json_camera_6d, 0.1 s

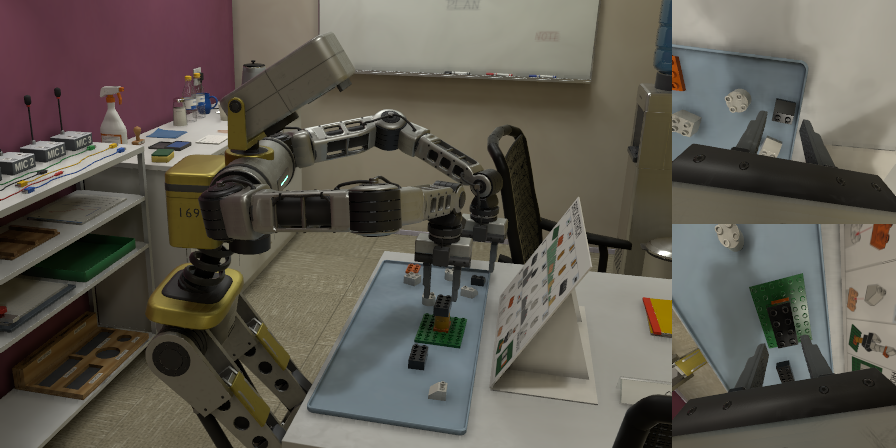R 218 144 1539, -1 95 33, 96 10 -25, 46. L 352 101 1815, -1 94 33, 93 13 -34, 46. Base. Camera 742, 1 -94 -33
{"right": {"position": [0.218, 0.144, 1.539], "rotation": [0.266, -0.311, 0.912, 0.964, 0.097, -0.248], "gripper": 0.046}, "left": {"position": [0.352, 0.101, 1.815], "rotation": [0.359, -0.304, 0.882, 0.933, 0.128, -0.336], "gripper": 0.046}, "base": [0.000, 0.000, 0.000]}

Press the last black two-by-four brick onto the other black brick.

{"right": {"position": [0.198, 0.156, 1.500], "rotation": [0.257, -0.312, 0.915, 0.966, 0.094, -0.240], "gripper": 0.046}, "left": {"position": [0.352, 0.101, 1.814], "rotation": [0.359, -0.305, 0.882, 0.933, 0.128, -0.336], "gripper": 0.046}, "base": [0.000, 0.000, 0.000]}
